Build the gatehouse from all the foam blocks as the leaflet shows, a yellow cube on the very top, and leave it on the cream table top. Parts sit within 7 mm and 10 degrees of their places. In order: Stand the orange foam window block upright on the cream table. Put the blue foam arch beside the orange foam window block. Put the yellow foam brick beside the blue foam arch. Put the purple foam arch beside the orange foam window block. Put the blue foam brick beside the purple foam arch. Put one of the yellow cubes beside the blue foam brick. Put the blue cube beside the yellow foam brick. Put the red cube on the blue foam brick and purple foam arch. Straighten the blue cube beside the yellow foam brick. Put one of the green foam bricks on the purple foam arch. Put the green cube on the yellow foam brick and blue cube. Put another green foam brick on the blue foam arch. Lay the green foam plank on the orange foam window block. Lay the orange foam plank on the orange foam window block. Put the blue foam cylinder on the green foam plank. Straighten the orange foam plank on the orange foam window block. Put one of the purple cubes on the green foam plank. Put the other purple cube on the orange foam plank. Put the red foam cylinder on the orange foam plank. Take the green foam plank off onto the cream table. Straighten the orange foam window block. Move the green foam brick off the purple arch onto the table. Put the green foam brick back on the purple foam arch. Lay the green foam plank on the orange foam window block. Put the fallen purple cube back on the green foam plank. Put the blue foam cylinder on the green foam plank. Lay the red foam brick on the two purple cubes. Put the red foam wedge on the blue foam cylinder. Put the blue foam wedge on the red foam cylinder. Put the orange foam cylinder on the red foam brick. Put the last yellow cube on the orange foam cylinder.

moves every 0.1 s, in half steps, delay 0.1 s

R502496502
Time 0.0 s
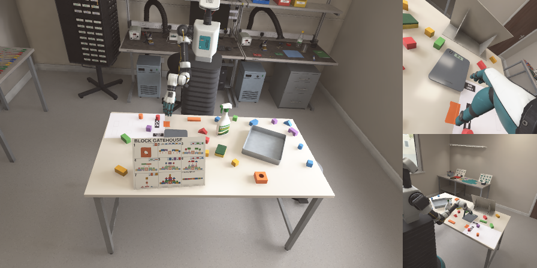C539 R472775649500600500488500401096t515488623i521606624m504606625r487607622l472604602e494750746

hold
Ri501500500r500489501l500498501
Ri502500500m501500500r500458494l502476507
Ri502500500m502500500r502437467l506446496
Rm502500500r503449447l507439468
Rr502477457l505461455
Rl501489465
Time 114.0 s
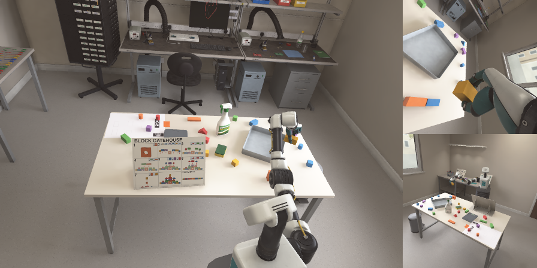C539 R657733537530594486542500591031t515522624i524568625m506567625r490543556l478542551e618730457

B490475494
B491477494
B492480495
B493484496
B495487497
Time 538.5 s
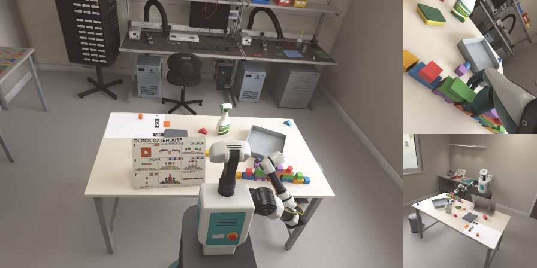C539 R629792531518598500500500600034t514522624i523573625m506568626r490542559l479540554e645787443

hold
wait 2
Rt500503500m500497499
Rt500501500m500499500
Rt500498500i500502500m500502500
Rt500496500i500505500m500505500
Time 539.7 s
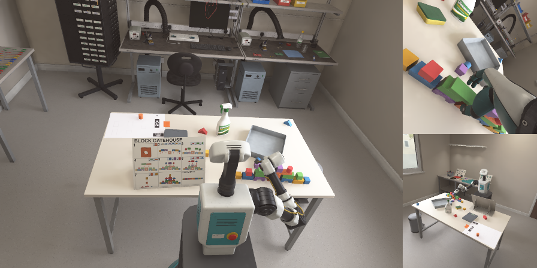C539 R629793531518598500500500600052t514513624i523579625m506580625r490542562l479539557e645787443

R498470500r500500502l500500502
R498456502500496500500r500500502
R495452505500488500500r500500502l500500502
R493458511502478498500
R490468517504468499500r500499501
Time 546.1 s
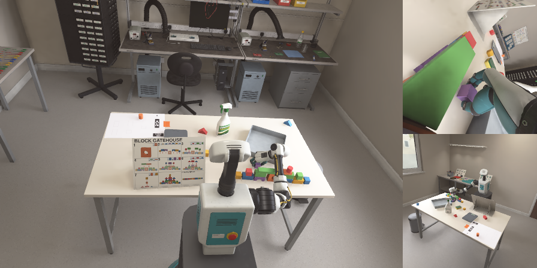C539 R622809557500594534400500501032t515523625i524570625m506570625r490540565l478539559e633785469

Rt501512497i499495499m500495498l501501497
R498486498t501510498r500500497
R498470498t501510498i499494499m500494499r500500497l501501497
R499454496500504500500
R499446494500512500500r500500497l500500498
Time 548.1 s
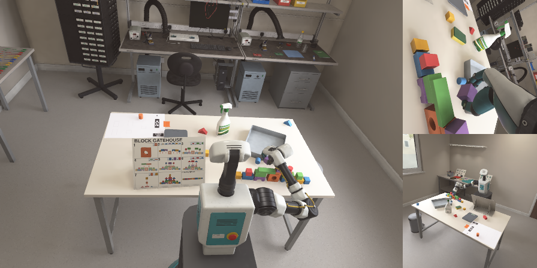C539 R632781540529594517451500587031t515524624i524569625m506569625r489543556l478542551e656772446

R514468474500544498500
R514468474500544498500
R512468473500544500500
R514468474498544500500
R513470475498542500500
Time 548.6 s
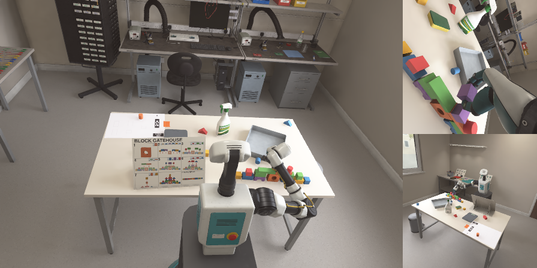C539 R636774534533594505485500599031t515524624i524569625m506569625r489543556l478542551e653775449

R511474477498536498500
R507478481498528498500
R504484486498520498500
hold
hold
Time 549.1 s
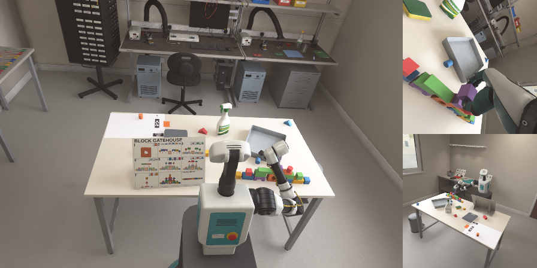C539 R638770531534594499503500600031t515524624i524569625m506569625r489543556l478542551e643782458

R498498498500500500500
hold
hold
hold
hold
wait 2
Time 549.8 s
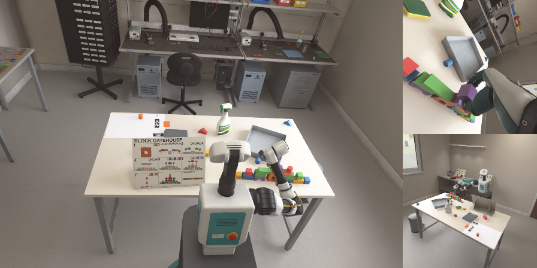C539 R638771530534594499503500600031t515524624i524569625m506569625r489543556l478542551e644782457

R496494501
hold
hold
hold
R498522500
R500546500500498498500
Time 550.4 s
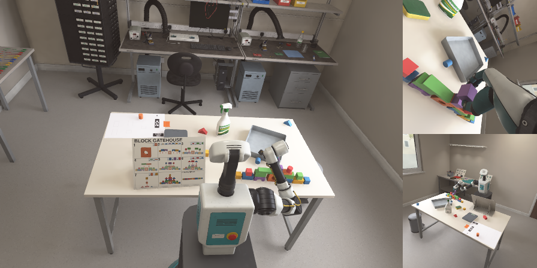C539 R638771531534594499503500600031t515524624i524569625m506569625r489543556l478542551e643783457

R502562500
R502558500
R500548500
R498536500
R498524500
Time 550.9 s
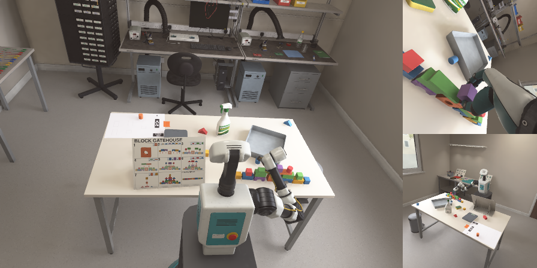C539 R639785531535594499502500600031t515524624i524569625m506569625r489543556l478542551e644787448

R498516500
hold
hold
hold
Rt500505499i499497499m500497499
Rt500501500i500499500m500499500
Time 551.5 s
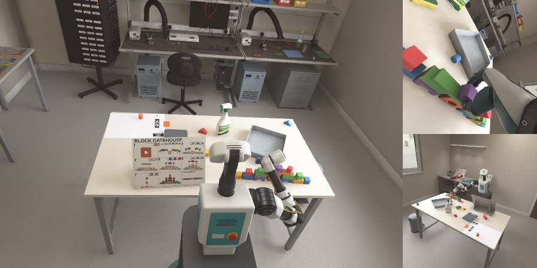C539 R639787531535594499502500600031t515524624i524569625m506569625r489543556l478542551e643788447

Rt500498500i500502500m500502500
Rt500496500i500505500m500505500
Rt500491500i500511500m500510500r500499502l500499501
Ri500509500r501496504l500500503
Rt500495500i500505500r500499505l500499504
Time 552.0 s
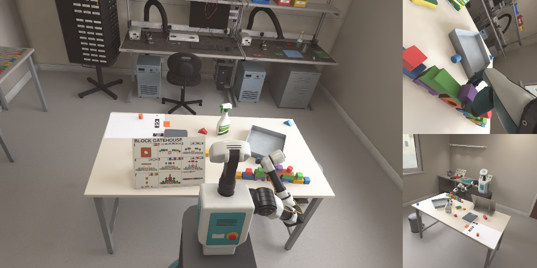C539 R639787531535594499502500600045t515517624i524577625m506577625r490543557l478541552e643788447

Rr500499503
Rr500501505l501498505
Rl501498503
R496488499l501499503
R496472499r500500502
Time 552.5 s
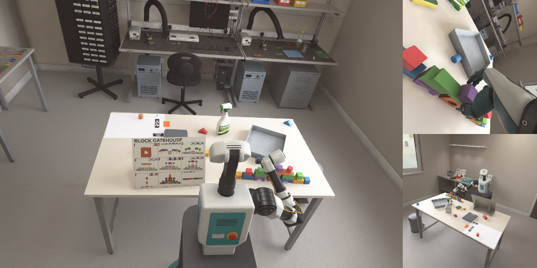C539 R639787531535594499502500600051t515514624i524580625m506580625r490541564l478539558e643788447

R498454502502504500500l500500501
R501442508505510505500r500499501
R505446521511518509500r500499501
R512456534514528514500
R514470544518534516500
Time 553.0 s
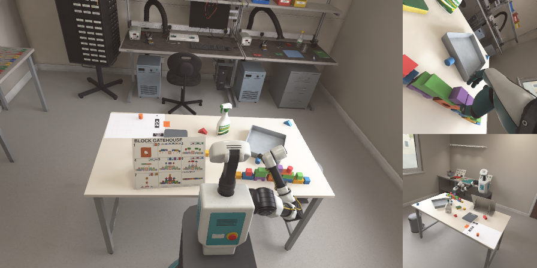C539 R640777535529596501513495599051t515514624i524580625m506580625r490540566l478539559e641786455

R518478551520536517500
R517484553520536517500
R519486553520536517500
R517488553520536517500
R517488553520536517500
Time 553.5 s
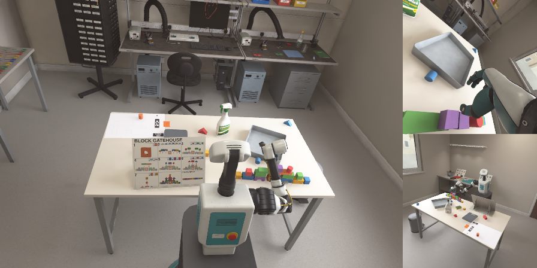C539 R644774547518598509540485590051t515514624i524580625m506580625r490540566l478539559e631788467

R518488551520536517500
R518488551520534517500
R516488546518532514500
R513488540515528512500
R509490527511520509500
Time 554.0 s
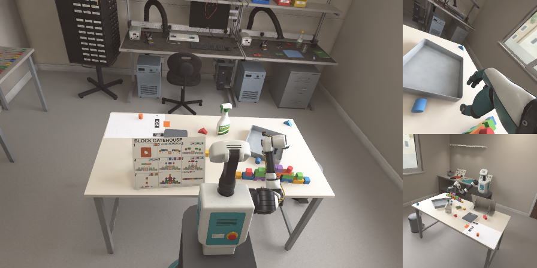C539 R648772559508598520566480573051t515514624i524580625m506580625r490540566l478539559e623786476

hold
R500496502504504501500
hold
R498496498
hold
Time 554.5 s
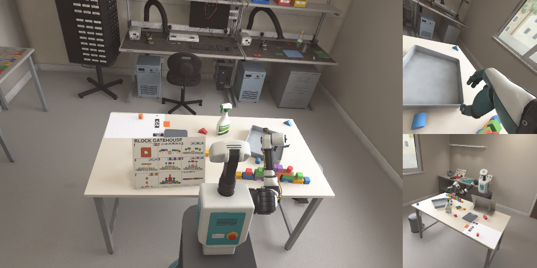C539 R649771562506597523571479567051t515514624i524580625m506580625r490540566l478539559e622785477

hold
R499496496
hold
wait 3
B500506497
B501516492
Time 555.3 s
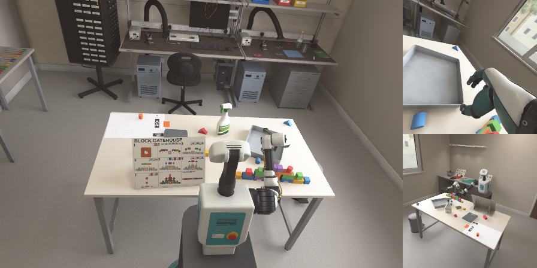C539 R649772562506597523572480566051t515514624i524580625m506580625r490540566l478539559e621786477

R494494497 B502529486
B503540482
B503550477
B504557473
B505563471
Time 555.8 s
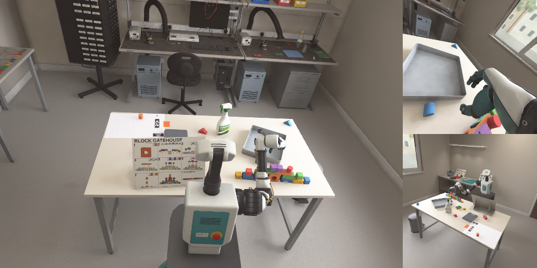C539 R636771553508597523577479561051t515514624i524580625m506580625r490540566l478539559e604786472

B505567469
B505568468
B505568468
B505565470
B504559473
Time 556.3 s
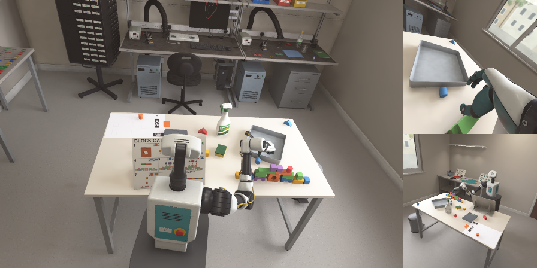C539 R618771544511597522582479552051t515514624i524580625m506580625r490540566l478539559e576786466

B504552476
B503543480
B502532485
B501521490
hold
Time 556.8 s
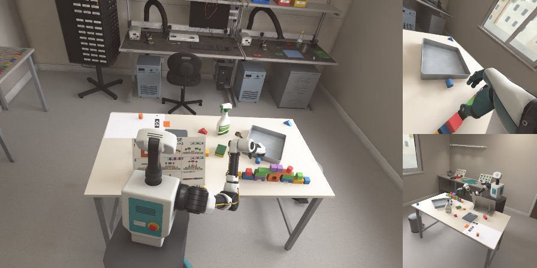C539 R606771540512597521586479547051t515514624i524580625m506580625r490540566l478539559e560785464

hold
hold
hold
hold
hold
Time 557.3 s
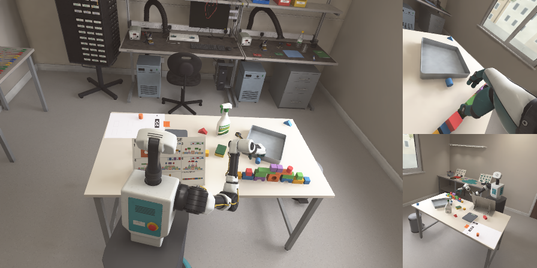C539 R606771539512597521586479547051t515514624i524580625m506580625r490540566l478539559e559786464

hold
hold
hold
R503504508504508501500t500501500
R510514517511516505500
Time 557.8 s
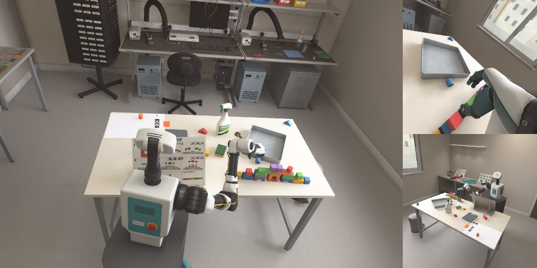C539 R607772540512597522587479544051t515514624i524580625m506580625r490540566l478539559e559786464

R518526528515522508500
R524532531517526510500
R527534535520530512500
R527534537522532511500
R525534537521532509500
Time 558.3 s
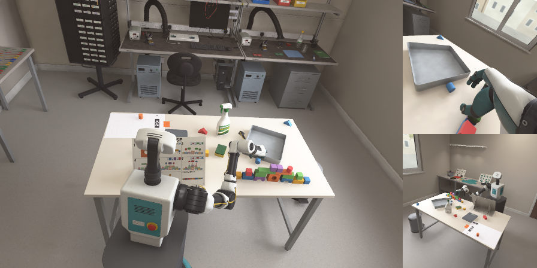C539 R613780549510593534596483520051t515514624i524580625m506580625r490540566l478539559e555786468

R525536537521532509500
R525536535521532509500
R527534537522532511500
R527534537522532511500
R525534537522532511500
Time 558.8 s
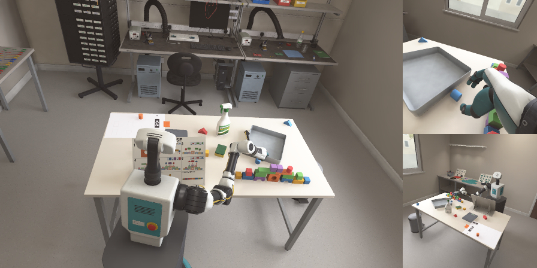C539 R620789558512588546599490494051t515514624i524580625m506580625r490540566l478539559e552783474

R522534533519532510500
R522530531517528508500
R517524526515522506500
R512518519511518505500
R505506507506510503500
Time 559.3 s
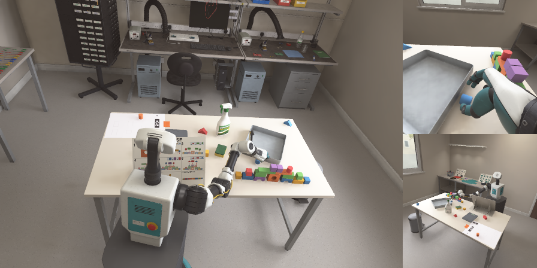C539 R625797566517582554596499471051t515514624i524580625m506580625r490540566l478539559e549777481

R500500502
hold
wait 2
R498518498
R498540498500502500500
R498554498
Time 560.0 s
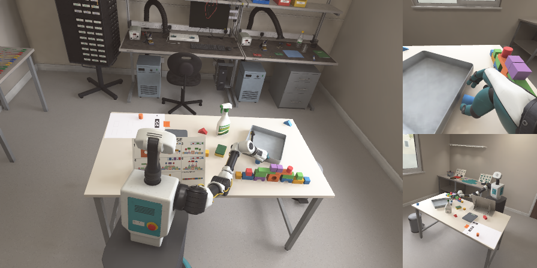C539 R626801566517582554596500471051t515514624i524580625m506580625r490540566l478539559e549777481

R498546498
R498534498
R498524496
R498510498
hold
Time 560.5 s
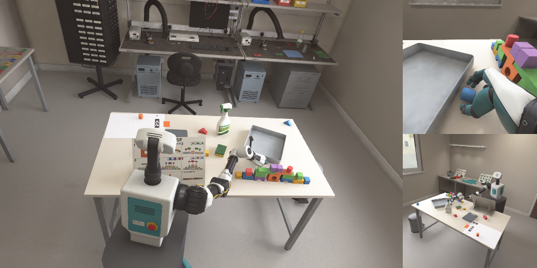C539 R626809566517582555595500470051t515514624i524580625m506580625r490540566l478539559e548779480

hold
R498498498t500505500i500495500m500495500
hold
Ri500495500
Rt500504500i500495500m500495500
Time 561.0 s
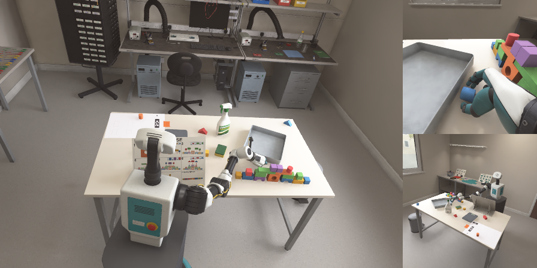C539 R626809566517582555595500470041t515519624i524575625m506576625r490540566l478539559e548779480

Ri500495500
Rt500503500i500495500m500496500
Rt500504500i500495500m500496500
Ri500495500m500496500
Rt500504500i500495500m500496500
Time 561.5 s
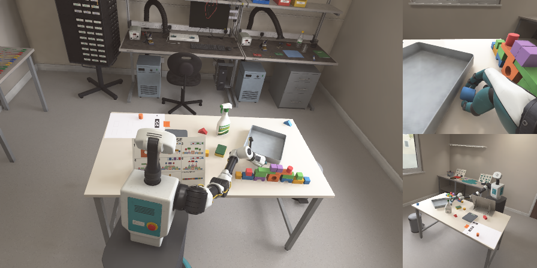C539 R626809566517582555595500470032t515523624i524568626m507571625r490540566l478539559e548779480

Rt500499500i500500499m500496501
Rm500496501
Rm500495501
Ri500501500m499494500
Rt500503499m499498499
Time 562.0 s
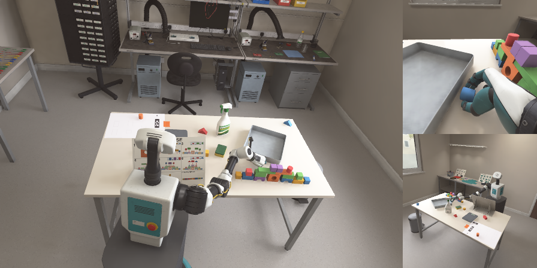C539 R626809566517582555595500470032t515521625i524569625m507566626r490540566l478539559e548779480

Rt500508499i500499500m499498498r500500499
Rt500512498i499496500m500497498r500500497l501501498
R498496498t500513498i499495499m500495498
R498480496t500511498m500494498r500500497l501501497
R498464496t500511498m499493498r500500497
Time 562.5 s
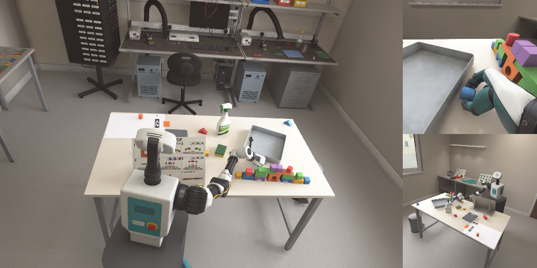C539 R626809566517582554595500470028t515524624i523568625m507566625r490540563l479540557e548779480

R498448496498494496500t500507499i500497500m500495499l500500498
R499446494491488493500m500495499r500500497l500500498
R499450492482480488500l500500498
R501456490478476487500t500508498r500501497l500501498
R500460486474472485500
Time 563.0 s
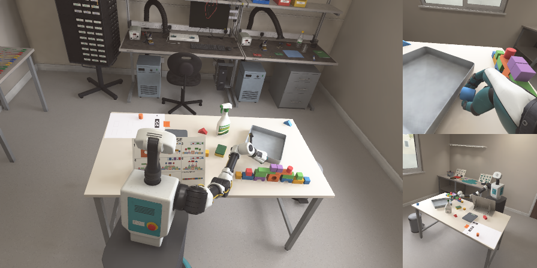C539 R626799565516586548598492481029t515523624i524568626m507566625r490540559l479540554e550778480

R502464482474470483500l500501498
R501468478474470483500r500501499
R501470478474470483500
R499468478474470483500
R501470478474470483500r499501499
